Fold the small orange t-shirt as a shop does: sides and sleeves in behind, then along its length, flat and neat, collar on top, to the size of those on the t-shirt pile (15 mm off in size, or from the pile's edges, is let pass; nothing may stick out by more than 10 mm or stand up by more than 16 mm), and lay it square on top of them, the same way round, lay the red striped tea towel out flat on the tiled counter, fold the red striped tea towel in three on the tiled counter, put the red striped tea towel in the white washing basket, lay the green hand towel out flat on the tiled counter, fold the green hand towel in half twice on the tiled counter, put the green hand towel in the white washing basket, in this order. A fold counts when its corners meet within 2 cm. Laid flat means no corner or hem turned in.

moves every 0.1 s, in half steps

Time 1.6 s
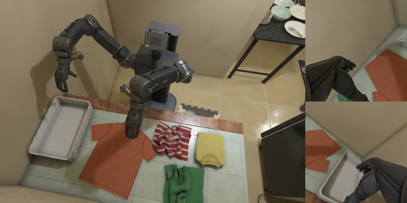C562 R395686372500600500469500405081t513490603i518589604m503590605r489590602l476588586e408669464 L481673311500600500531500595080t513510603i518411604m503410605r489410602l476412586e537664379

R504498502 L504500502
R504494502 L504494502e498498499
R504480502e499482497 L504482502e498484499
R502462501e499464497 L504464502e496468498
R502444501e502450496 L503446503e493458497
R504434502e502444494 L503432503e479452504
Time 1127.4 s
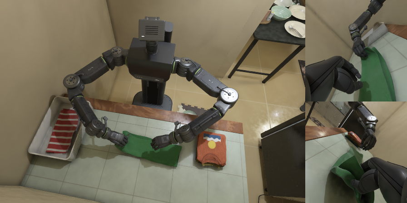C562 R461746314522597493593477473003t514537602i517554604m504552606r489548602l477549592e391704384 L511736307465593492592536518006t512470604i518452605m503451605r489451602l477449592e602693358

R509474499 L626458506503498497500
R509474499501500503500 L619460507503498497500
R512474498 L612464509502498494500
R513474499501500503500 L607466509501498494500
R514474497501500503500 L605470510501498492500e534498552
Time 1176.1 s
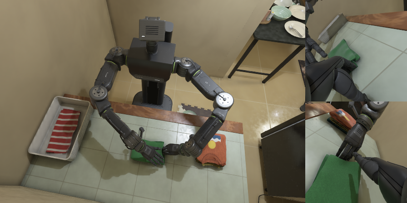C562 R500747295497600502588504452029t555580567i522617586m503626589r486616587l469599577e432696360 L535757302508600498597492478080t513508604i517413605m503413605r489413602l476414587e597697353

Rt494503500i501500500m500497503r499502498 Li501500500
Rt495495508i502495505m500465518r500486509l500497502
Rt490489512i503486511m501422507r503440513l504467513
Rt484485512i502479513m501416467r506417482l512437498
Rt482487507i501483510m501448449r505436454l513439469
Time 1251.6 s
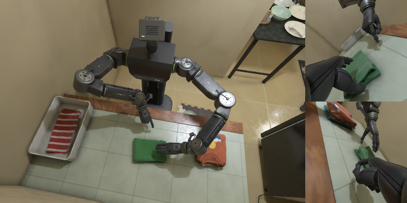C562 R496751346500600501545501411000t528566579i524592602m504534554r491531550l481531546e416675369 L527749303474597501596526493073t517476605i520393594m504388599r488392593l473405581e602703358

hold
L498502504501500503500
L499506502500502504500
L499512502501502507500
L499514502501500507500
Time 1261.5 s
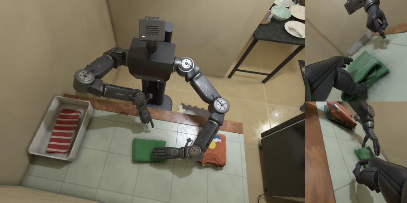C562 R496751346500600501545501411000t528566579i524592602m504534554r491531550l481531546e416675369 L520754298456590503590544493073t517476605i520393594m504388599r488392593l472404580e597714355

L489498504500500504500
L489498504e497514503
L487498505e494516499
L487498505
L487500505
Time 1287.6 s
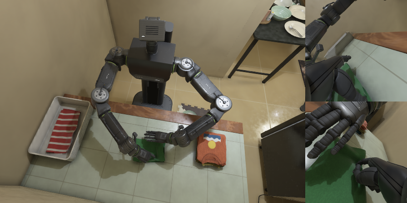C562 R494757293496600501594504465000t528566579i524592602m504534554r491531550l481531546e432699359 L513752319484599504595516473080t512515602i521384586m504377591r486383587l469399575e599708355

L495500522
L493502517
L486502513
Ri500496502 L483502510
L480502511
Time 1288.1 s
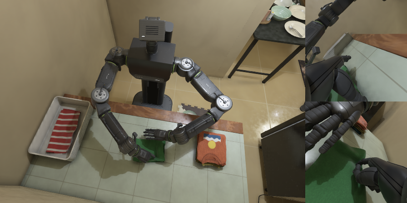C562 R494757293496600501594504465000t528566579i524592602m504534554r491531550l481531546e432699359 L511753323484599504595516473080t512515602i521384586m504377591r486383587l469399575e599708355

L481502509
L482502507
L483502504
L484500502
Ri500497501 L487500501
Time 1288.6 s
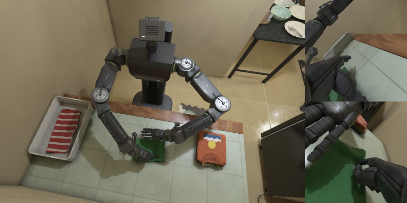C562 R494757293496600501594504465000t528566579i524592602m504534554r491531550l481531546e432699359 L508754324484599504595516473080t512515602i521384586m504377591r486383587l469399575e597709354

L491500501
hold
hold
Ri500497500
hold
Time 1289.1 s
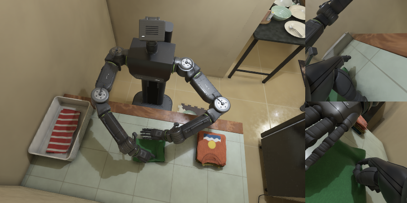C562 R494757293496600501594504465000t528566579i524592602m504534554r491531550l481531546e432699359 L507754324484599504595516473080t512515602i521384586m504377591r486383587l469399575e596709353

hold
L498498499
L497498497
Ri500496502 L496498494501502498500e489492491
L495498491
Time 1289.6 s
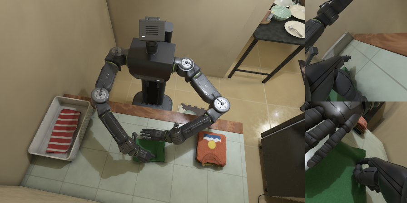C562 R494757293496600501594504465000t528566579i524592602m504534554r491531550l481531546e432699359 L507754323485599505595516473080t512515602i521384586m504377591r486383587l469399575e596708353

L497498492
L497496492
L501496492
L502494490
L504494491
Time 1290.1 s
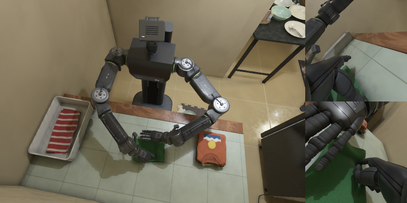C562 R494757293496600501594504465000t528566579i524592602m504534554r491531550l481531546e432699359 L507753320485599505595516472080t512515602i521384586m504377591r486383587l469399575e595708352

L503494493
L503496493
L505496493
Ri499496502 L505498493
L504498495
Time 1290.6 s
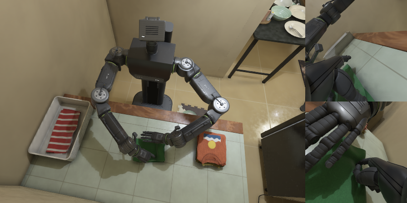C562 R494757293496600501594504465000t528566579i524592602m504534554r491531550l481531546e432699359 L508752318485599505595516472080t512515602i521384586m504377591r486383587l469399575e594708352

hold
Ri500496501
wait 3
R498496504
R498490504
R497484503501500503500i500497501 L499498502498500499500
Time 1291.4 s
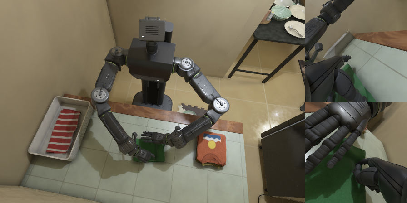C562 R494756293496600501594505465000t528566579i524591602m504534554r491531550l481531546e432699359 L508752318485599505595516472080t512515602i521384586m504377591r486383587l469399575e594708352

R497480501
R497476501
R499474502
R498472504i500502499 L499500502
R496472505i500503499
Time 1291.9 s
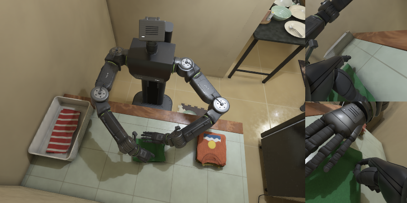C562 R494752293495600502594506465000t528566579i524590603m504534554r491531550l481531546e432697359 L508752318485599504595515472080t512515602i521384586m504377591r486383587l469399575e594707352

R487470505e496482500 L501500503
R478470506e488482503
R467472510e479482504 L502500501
R460476511
R458484512 L500500500
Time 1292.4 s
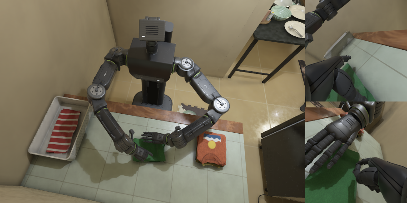C562 R490746294495600502594506465000t528566579i524592602m504534554r491531550l481531546e428692361 L509753318485599504595515472080t512515602i521384586m504377591r486383587l469399575e595707352

R455492513
R457496514 L499500502
R457498514502498501500 L499502502
R459498515 L502502501
R459498515 L502502501
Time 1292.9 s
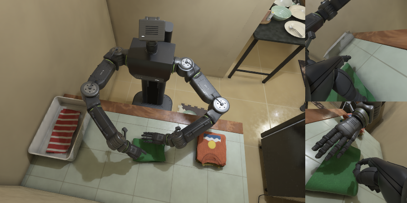C562 R481745296495600502594506466000t528566579i524592602m504534554r491531550l481531546e420692364 L509753318485599504595515472080t512515602i521384586m504377591r486383587l469399575e595708352

R461498514500500500500 L502502501
R467498512e478494510
R476498509e486494507
hold
hold
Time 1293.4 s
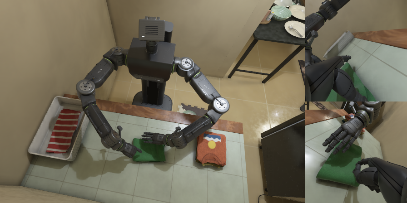C562 R474745298495600502594506466000t528566579i524592602m504534554r491531550l481531546e415691366 L509754317485599504595515472080t512515602i521384586m504377591r486383587l469399575e595708352

hold
L498500504
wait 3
L502502501
L502506501
L504506506
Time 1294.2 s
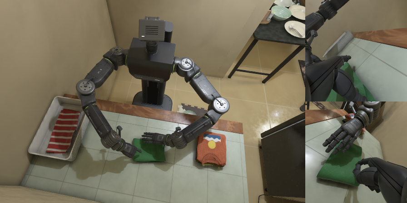C562 R474745298494600502594506466000t528566579i524592602m504534554r491531550l481531546e415691366 L509754317485599504595515472080t512515602i521384586m504377591r486383587l469399575e595708352

L503502512
L506496518
L508492517
L509486515
L512482512
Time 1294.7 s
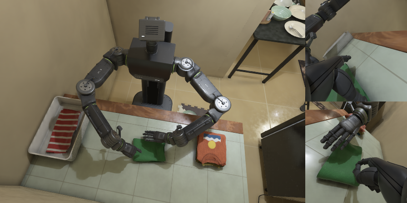C562 R474745298494600502594506466000t528566579i524592602m504534554r491531550l481531546e415691366 L511753320485599504595515472080t512515602i521384586m504377591r486383587l469399575e597708354

L514482508
L514482504500498500500
L513484499
L515484496499498497500
L515486496499498497500
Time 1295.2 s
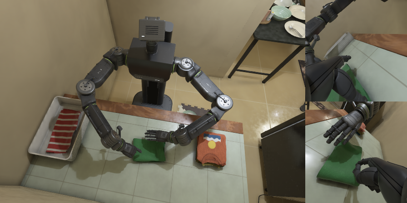C562 R474745298494600502594506466000t528566579i524592602m504534554r491531550l481531546e415691366 L514750320486599504595515473080t512515602i521384586m504377591r486383587l469399575e599707356

L514486493500498496500
L514488493500498496500
L513490490500498496500
L514492488499498497500
L514492488499498497500
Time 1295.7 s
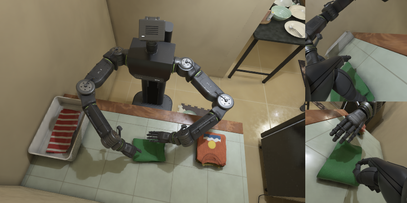C562 R474745298494600502594506466000t528566579i524592602m504534554r491531550l481531546e415691366 L517748318488599503596512475080t512515602i521384586m504377591r486383587l469399575e600705356

L512494488499498497500
L510494487499498497500
L506496492499498497500
hold
hold
hold
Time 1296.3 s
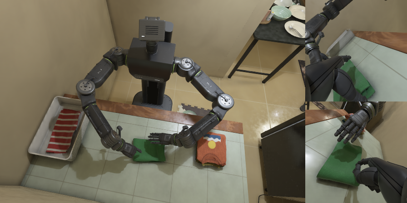C562 R474745298494600502594506466000t528566579i524592602m504534554r491531550l481531546e415691366 L519747315490599503596511476080t512515602i521384586m504377591r486383587l469399575e600705356

Lt501492502i500503503m500507505r501506505l502503503
Lt502488503i498511509m500514510r503513510l504505505
Lt501490502i497511509m499514509r503513509
Lt501496501i498513509m499515508r501514508l501507506
Lt500500501i500514508m499515507r499515507l497512508
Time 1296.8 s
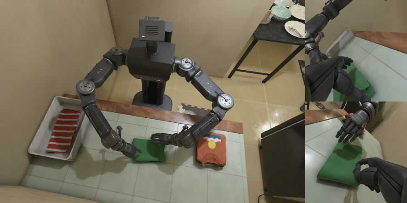C562 R474745298494600502594506466000t528566579i524592602m504534554r491531550l481531546e415691366 L519747315490599503596511476080t514504604i519396596m503393602r488398597l473405580e600705356

Lt500501500i503514507m498516505r495515506l496513508
Lt500499500i502515506m499516504r497516505l496514507
Li501515505m501516503r499516503l498514505
Lt500499500i499515504m502516502r501516502l501513504
Li499515502m502516500r502516501l503513503
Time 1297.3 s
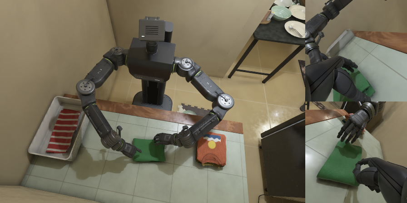C562 R474745298494600502594506466000t528566579i524592602m504534554r491531550l481531546e415691366 L519747315490599503596511476070t514503605i521420607m503420609r485424605l468427591e600705356

Li499515501m501516499r502515499l504512502
Li499514501m500516498r502515498l505512501
Li499511500m500515497r502515497l505512500
Li499512499m500515495r502514496l505512499
L497498501i499513498m500514494r502514495l505512498
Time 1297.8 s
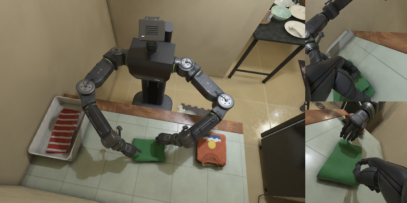C562 R474745298494600502594506466000t528566579i524592602m504534554r491531550l481531546e415691366 L519747315490599503596511476047t514503605i519441608m504445605r489448602l475447593e600705356

L496496500498498499500i499511498m500513493r502513494l505512497
L493496497499496497500i499509499m501513493r502513493l505511496
L490496493499494497500i499505499m501512492r502512492l504511495
L486496492500494496500m500511491r501511491l504511494
L487496490500492496500m500510490r501510490l504510493
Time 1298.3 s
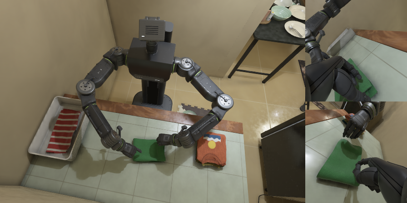C562 R474745298494600502594506466000t528566579i524592602m504534554r491531550l481531546e415691366 L518747314491600502597509478030t514503605i517455605m504466593r492469590l483465587e599704355

L487496490498492495500m500509490r501509490l504509493
L488498488497492497500m500508489r501508489l503506494
L488500488499492497500m500506490r501506490l503503495e487492490
L488504488499492497500m500504492r501503492l503502496
L489508489499492497500m500501494r500502494l502501496
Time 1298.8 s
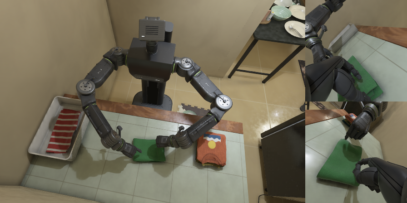C562 R474745298494600502594506466000t528566579i524592602m504534554r491531550l481531546e415691366 L515747311494600501599506484024t514503605i517455605m504478577r493480575l485476577e596703353

L491508490m500500495r500501494l502501496
L492506492498496499500m500499495r500500495l502500497
L494504498m500499496r500500495l502500496
L497502501500498500500m500499496r500499496l502500496
Lm500499496r500499496l502500496
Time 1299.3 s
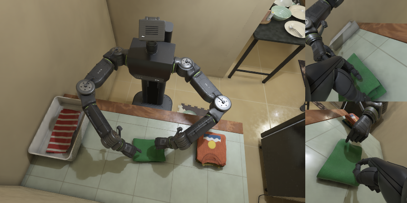C562 R474745298494600502594506466000t528566579i524592602m504534554r491531550l481531546e415691366 L514749309495600500599505487024t514503605i517455605m504477569r493480567l485477570e595703352

Lm500498496r500499496l502500496
Lm500498496r499499496l502500496
Lm500498496r499498496l502500496
Lm500498496r499498496l502500496
Lm500498496r500498496l502499496
Lm500498496r500498497l501499496
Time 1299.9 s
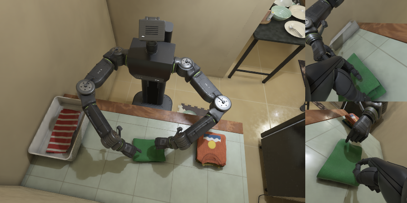C562 R474745298494600502594506466000t528566579i524592602m504534554r491531550l481531546e415691366 L514749309494600501599506487026t514503605i517455605m504473561r493477559l485477563e595703352

Lm500497497r499498497l501499496
Lm500497497r499497497l501499496
Lm500497497r499497497l501499496
L497500501m500497497r500497497l501499496
L497504501m500497497r500497497l501499496
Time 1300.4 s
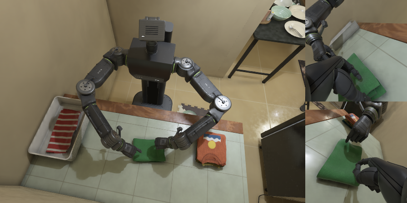C562 R474745298494600502594506466000t528566579i524592602m504534554r491531550l481531546e415691366 L514749309494600501599506487029t514503605i517455605m504468555r492473553l485476557e595703352

L497508501r499497497l501498496
L497510503r499497497
L497510503l500498497
L496512500l500498497
L497512501r500499500l500498497
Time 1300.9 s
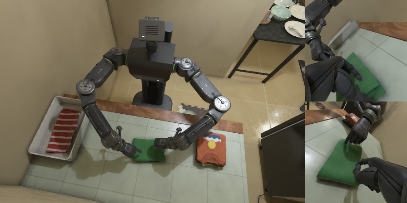C562 R474745298494600502594506466000t528566579i524592602m504534554r491531550l481531546e415691366 L514751309494600501599506487030t514503605i517455605m504466553r492469549l484473552e595704352

L497512501501500498500l500498497
L499512502l500498497
L499512502l500498497
L499512502l500498497
L498510504l499498498
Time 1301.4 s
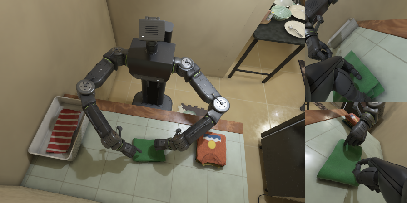C562 R474745298494600502594506466000t528566579i524592602m504534554r491531550l481531546e415691366 L514754309495600501599505487030t514503605i517455605m504466553r492468549l483470547e594705351

L498510504
L498508504
hold
L499502502
hold
hold
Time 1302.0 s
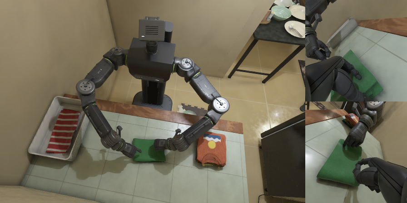C562 R474745298494600502594506466000t528566579i524592602m504534554r491531550l481531546e415691366 L513756309495600501599505487029t514503605i517455605m504466553r492468549l482469546e594706351

hold
Lt502489500
Lt502484500
hold
hold
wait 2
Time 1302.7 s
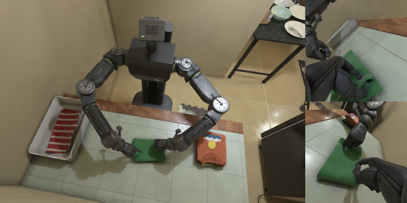C562 R474745298494600502594506466000t528566579i524592602m504534554r491531550l481531546e415691366 L513756309495600501599505487014t516487605i517455605m504466553r492468549l482469546e594706351

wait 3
Lt502486500
Lt502476497
Lt503470492
Lt503471489
Lt504474489
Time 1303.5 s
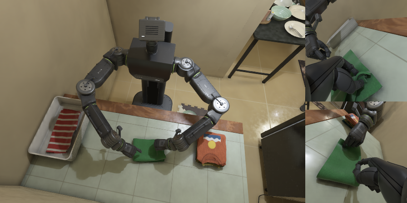C562 R474745298494600502594506466000t528566579i524592602m504534554r491531550l481531546e415691366 L514756309495600501599505487000t518466603i518449607m504466553r492468549l482469546e594706351

Lt503479490
hold
hold
hold
Lt499504502i500502499
Li500513496
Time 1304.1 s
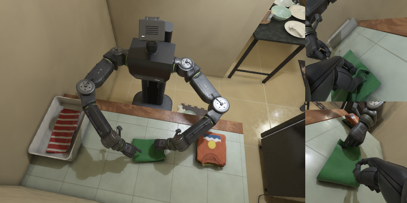C562 R474745298494600502594506466000t528566579i524592602m504534554r491531550l481531546e415691366 L514755309495600501599505487000t519462602i518445607m504466553r492468549l482469546e594706351

hold
Li499514495
hold
Li499511496
Li499511495
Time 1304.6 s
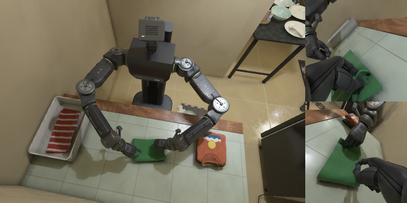C562 R474745298494600502594506466000t528566579i524592602m504534554r491531550l481531546e415691366 L513755309495600501599505487000t518468604i518452605m504466553r492468549l482469546e594706351

hold
hold
L501498503i499510495
L501496503
L501492503i499510495
L502490501i499510495
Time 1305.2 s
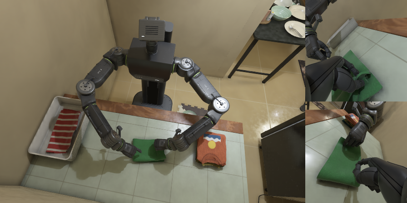C562 R474745298494600502594506466000t528566579i524592602m504534554r491531550l481531546e415691366 L514755309495600501599505487000t517470605i518455604m504466553r492468549l482469546e594706352

L502490501i499510495
L502488501i499510495
L501488503
L501488503
L501488503i499509495
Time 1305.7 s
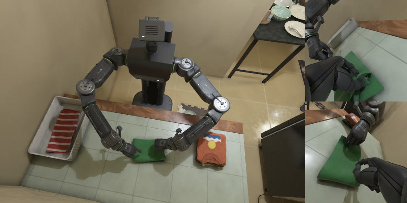C562 R474745298494600502594506466000t528566579i524592602m504534554r491531550l481531546e415691366 L514753309495600501599505487000t517471605i518456603m504466553r492468549l482469546e594705352

hold
L499492502i499509495
L499496502t501493499i499509495
hold
Li500509494
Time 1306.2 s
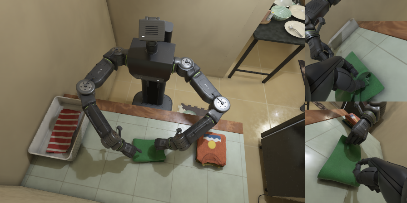C562 R474745298494600502594506466000t528566579i524592602m504534554r491531550l481531546e415691366 L514752309495600501599505487000t517472606i517457602m504466553r492468549l482469546e594705352

hold
Li500509494
Li499509494
Li498509494
hold
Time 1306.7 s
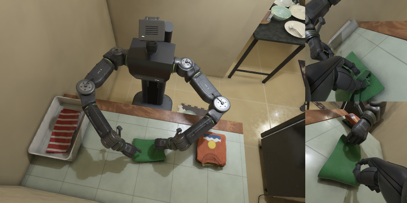C562 R474745298494600502594506466000t528566579i524592602m504534554r491531550l481531546e415691366 L514752309495600501599505487000t516472606i518459600m504466553r492468549l482469546e594705352

Li497509494
hold
hold
hold
L498494504
L498490504
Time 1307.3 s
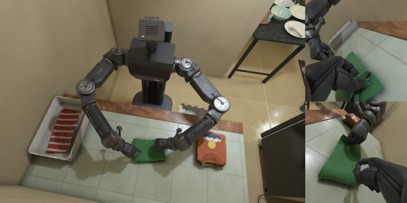C562 R474745298494600502594506466000t528566579i524592602m504534554r491531550l481531546e415691366 L514752309495600501599505487000t516472606i517460599m504466553r492468549l482469546e594705352

L498488506
L498486506
L497486507
L497486507
L496490509
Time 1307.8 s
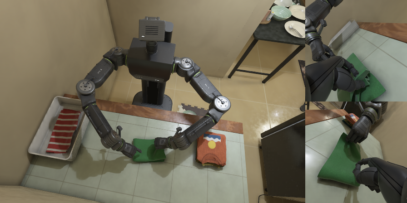C562 R474745298494600502594506466000t528566579i524592602m504534554r491531550l481531546e415691366 L514749310495600501599505487000t516472606i517460599m504466553r492468549l482469546e595704352

L498492510
L497494512e502490501
L499496513
L498496514
L500496515
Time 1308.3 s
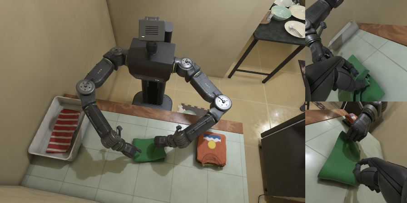C562 R474745298494600502594506466000t528566579i524592602m504534554r491531550l481531546e415691366 L513748312495600501599505487000t516472606i517460599m504466553r492468549l482469546e596702352

L500498515
L502498516
L502498516
L502498516
hold
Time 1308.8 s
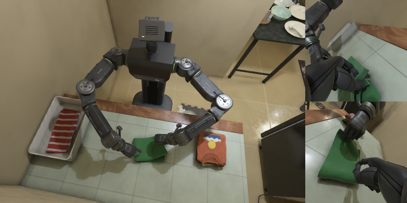C562 R474745298494600502594506466000t528566579i524592602m504534554r491531550l481531546e415691366 L514748314495600501599505487000t516472606i517460599m504466553r492468549l482469546e597702354

hold
hold
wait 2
L498498499
L497496497
L496494494
